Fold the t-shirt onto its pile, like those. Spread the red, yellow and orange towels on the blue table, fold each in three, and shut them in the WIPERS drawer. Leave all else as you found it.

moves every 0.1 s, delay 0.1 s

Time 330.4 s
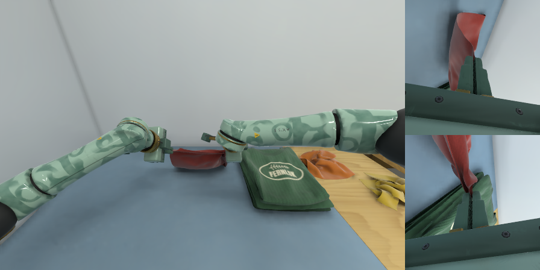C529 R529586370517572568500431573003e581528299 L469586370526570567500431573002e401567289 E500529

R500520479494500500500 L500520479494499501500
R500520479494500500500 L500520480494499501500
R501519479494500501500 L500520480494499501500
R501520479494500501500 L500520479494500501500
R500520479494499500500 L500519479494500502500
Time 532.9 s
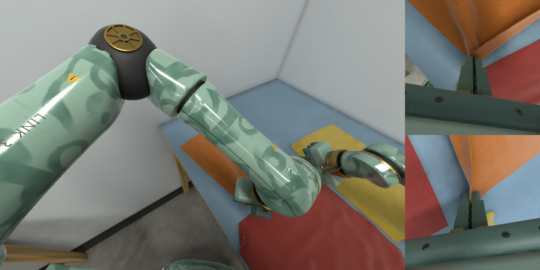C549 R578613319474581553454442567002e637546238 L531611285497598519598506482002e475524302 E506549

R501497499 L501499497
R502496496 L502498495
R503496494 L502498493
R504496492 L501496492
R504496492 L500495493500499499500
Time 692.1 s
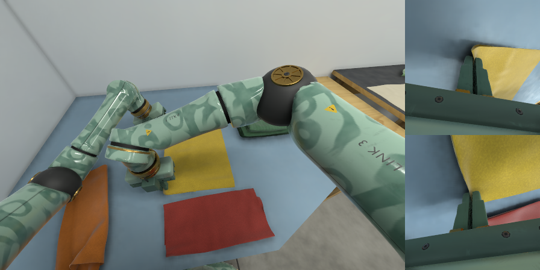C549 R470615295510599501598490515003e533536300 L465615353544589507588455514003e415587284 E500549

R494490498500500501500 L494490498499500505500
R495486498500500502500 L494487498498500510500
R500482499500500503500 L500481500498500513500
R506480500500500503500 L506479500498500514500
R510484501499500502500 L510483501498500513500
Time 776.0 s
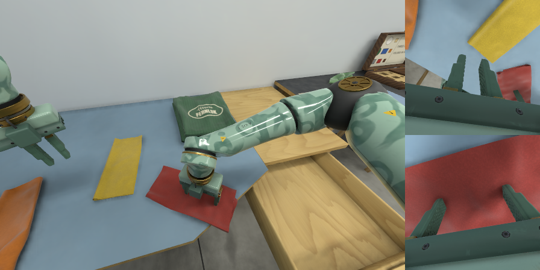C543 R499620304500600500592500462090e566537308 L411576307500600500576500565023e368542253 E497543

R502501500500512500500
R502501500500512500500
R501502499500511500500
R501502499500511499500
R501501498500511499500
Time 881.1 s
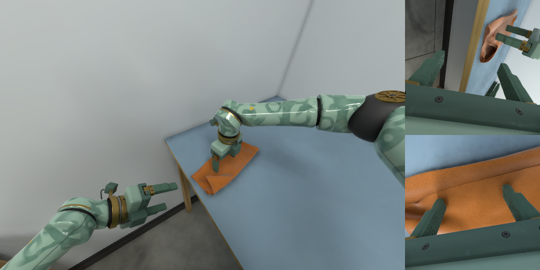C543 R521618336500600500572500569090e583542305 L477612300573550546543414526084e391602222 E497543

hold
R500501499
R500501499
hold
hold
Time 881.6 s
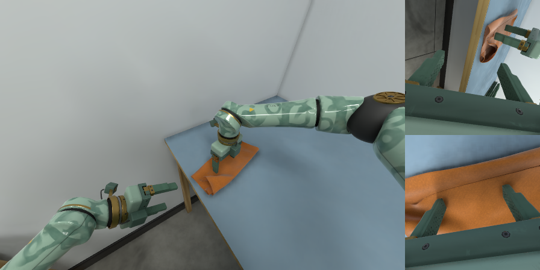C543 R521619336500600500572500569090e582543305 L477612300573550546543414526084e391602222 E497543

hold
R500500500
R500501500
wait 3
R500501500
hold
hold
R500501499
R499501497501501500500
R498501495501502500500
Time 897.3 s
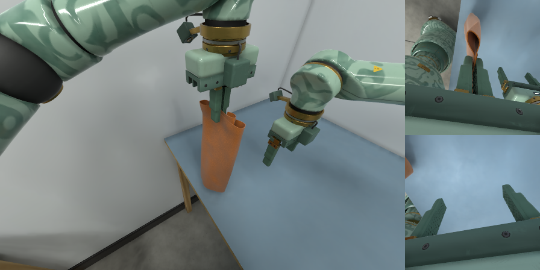C543 R554583317499600500585501553090e617525282 L508549313500600500585500553004e442518298 E497543

hold
hold
hold
hold
hold
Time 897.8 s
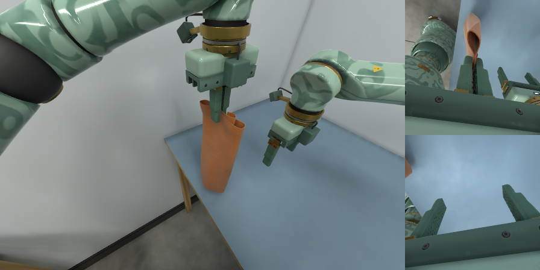C543 R554583317499600500585501553090e617525282 L508549313500600500585500553004e442518298 E497543

hold
hold
hold
hold
hold
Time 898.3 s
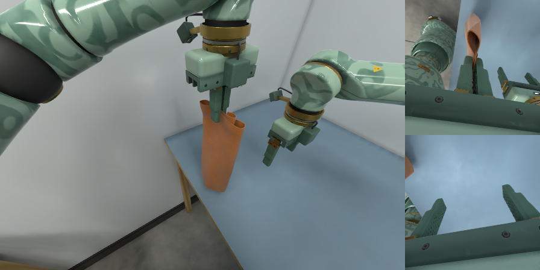C543 R554583317499600500585501553090e617525282 L508549313500600500585500553004e442518298 E497543

hold
hold
hold
hold
hold
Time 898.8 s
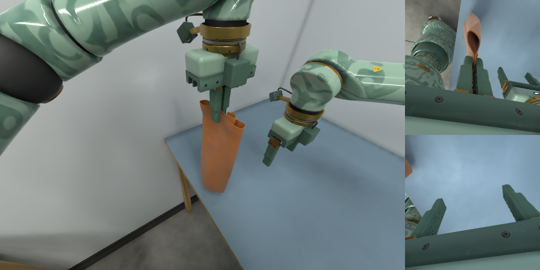C543 R554583317499600500585501553090e617525282 L508549313500600500585500553004e442518298 E497543

B500500498
B500500494
B500499489
B500498484
B500498479
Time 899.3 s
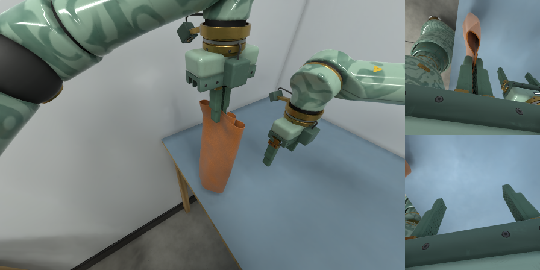C543 R554583317500600500585501553090e617525283 L508549313500600500585500553004e441518297 E497543

B500498474
B500498469
B500497465
B500496460
B500496455
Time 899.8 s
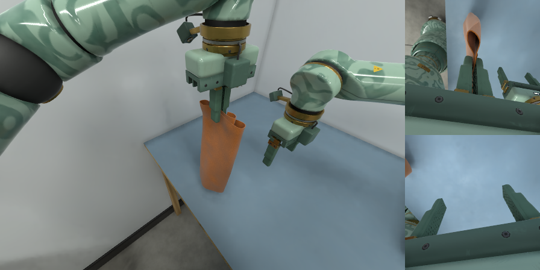C543 R554583317500600500585501553090e616525284 L508549313500600500585500553004e440518297 E497543

B499496451
B499496446
B500495443
B500495439
B500494436
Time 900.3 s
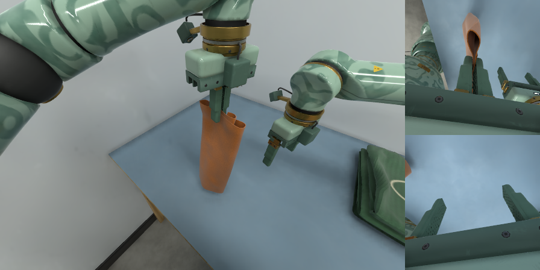C543 R554583317499600500585501553090e615525285 L508549313500600500585500553004e440518296 E497543

B499494432
B499494429
B500494426
B500494423
B499493421
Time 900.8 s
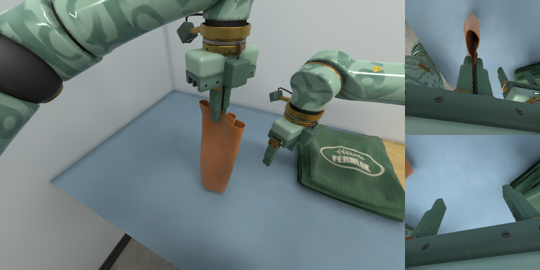C543 R554583317499600500585501553090e615525285 L508549313500600500585500553004e439518296 E497543

B499493420
B499493417
B499493416
B500493415
B500493414
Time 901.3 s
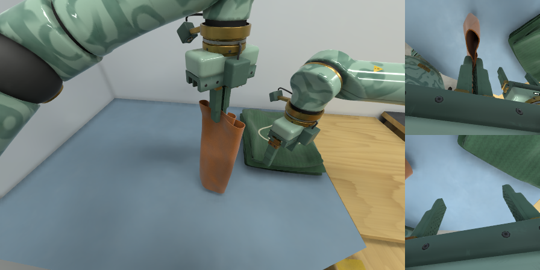C543 R554583317499600500585501553090e614525286 L508549313500600500585500553004e439518295 E497543

B499492413
B499492413
B499493413
B499493414
B499493414
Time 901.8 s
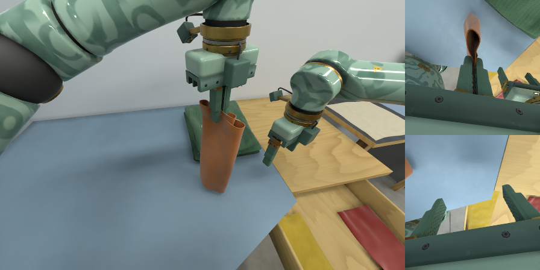C543 R554583317499600499585501553090e614525286 L508549313500600500585500553004e438518295 E497543

B500493415
B500493416
B499493417
B499493419
R500499499 B500493422
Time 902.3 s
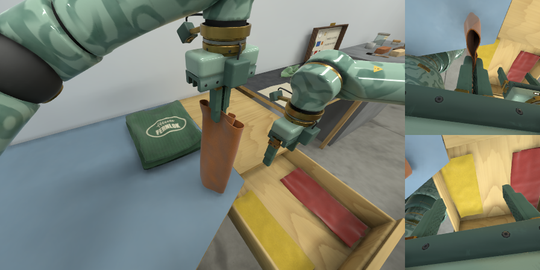C543 R554583317499600499585501553090e614525286 L508549313500600500585500553004e439518295 E497543

B500493425
B499494427
B499494429
B500494432
B500495436
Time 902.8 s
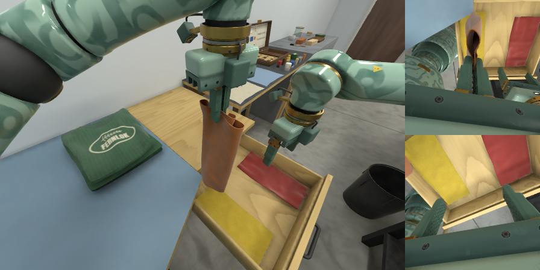C543 R554583317499600500585501553090e615525285 L508549313500600500585500553004e439518296 E497543

B499495440
B499495444
B500496447
B500496451
B500496456
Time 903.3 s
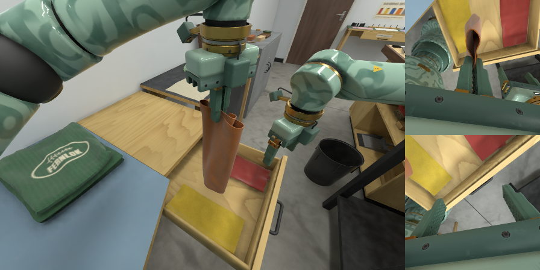C543 R554583317499600500585501553090e615525284 L508549313500600500585500553004e440518296 E497543

B500496461
L500499499 B500497465
B500498469
B500498475
B500498480
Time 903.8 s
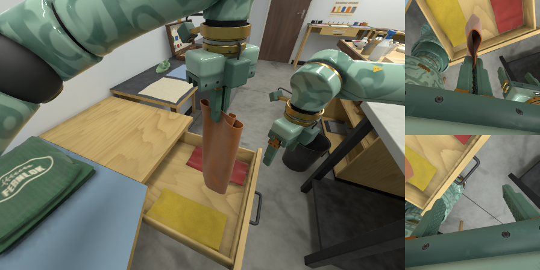C543 R554583317499600500585501553090e616525283 L508549313500600500585500553004e441518297 E497543

B500499484
B500499489
hold
hold
hold
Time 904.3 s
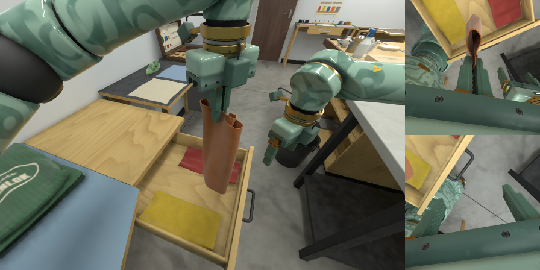C543 R554583317499600500585501553090e617525282 L508549313500600500585500553004e442518298 E497543

hold
hold
hold
hold
hold
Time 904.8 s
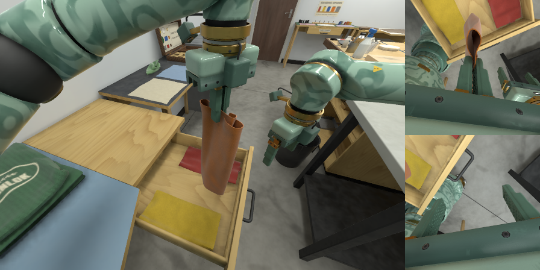C543 R554583317499600500585501553090e617525282 L508549313500600500585500553004e442518298 E497543

hold
hold
hold
hold
hold
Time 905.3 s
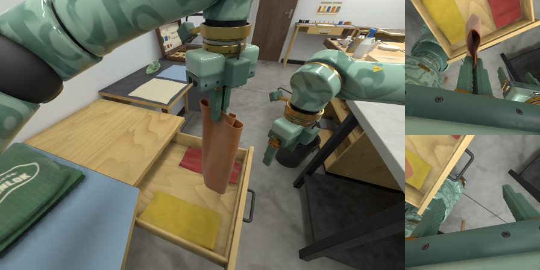C543 R554583317499600500585501553090e617525282 L508549313500600500585500553004e442518298 E497543

hold
hold
hold
R501500500500501500460 L498500500500498500500
R502500500500502501460 L497500501500495500500
R503500500500502501460 L495500503500492500500
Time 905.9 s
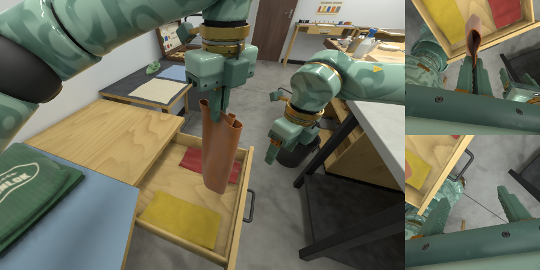C543 R554584317499600499585501552060e617525282 L507549314500600500583500555004e442518298 E497543

R504500500501503501460 L493501504500490500500
R505501501501504501462 L492501504500488500500
R505501501500504501500 L491501504500487500500
R506501501500504501500 L491501505500486500500
R506501501501505502500 L491502505500486500500
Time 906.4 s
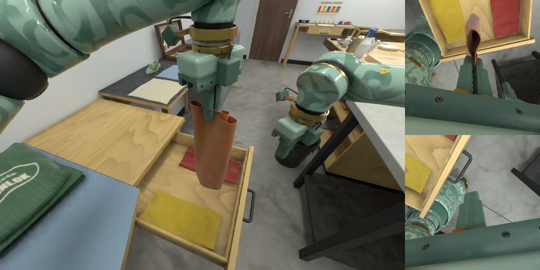C543 R556584318497600500589503546000e619526280 L504550316500600500570500572004e438516297 E497543

R505502501501505502500 L491502505500486500500
R505502501500504501500 L491502504500486500500
R505502501500504501500 L491502505500486500500
R504502501500504501500 L491502505500486500500
R504502501501504502500 L491502504500486500500
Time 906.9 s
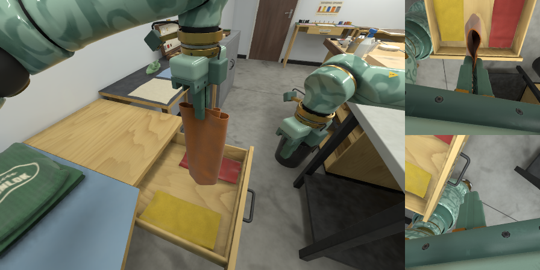C543 R559585319494600501592505539000e622528278 L499551319500600500548500588004e433515296 E497543

R504502501501505502500 L491502504500486500500
R504502501500505501500 L492502505500486500500
R503502502500504501500 L492503505500486500500
R503503502501504501500 L491503504500486500500
R503503501501504502500 L491502504500486500500
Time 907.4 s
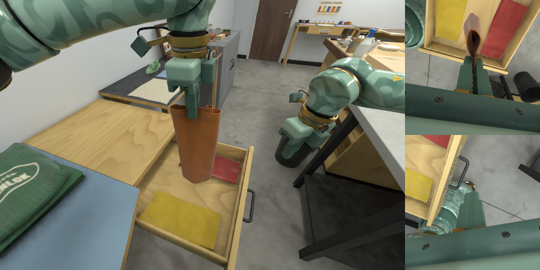C543 R561587320492600502595507531000e624530276 L494553322500600500524500597004e429513295 E497543

R502503501500504502500 L491502504500487500500
R502502502500505502500 L491503504500487500500
R501502502500505502500 L492503504500486501500
R502503502500505502500 L493502504500486501500
R502503502500505502500 L493502504501486500500e495500499
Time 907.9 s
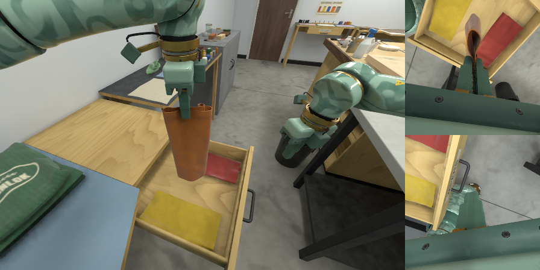C543 R563589321488599503597511523000e626532274 L490555324500600500498500600004e426512294 E497543

R502503502500504502500 L492503504501486500500e495502500
R501503502500504502500 L492503504500486501500e497499499
R502503502501505502500 L494502503500486501500
R502503501501505502500 L494502502501486500500
R502504501500504502500 L493503503501486500500
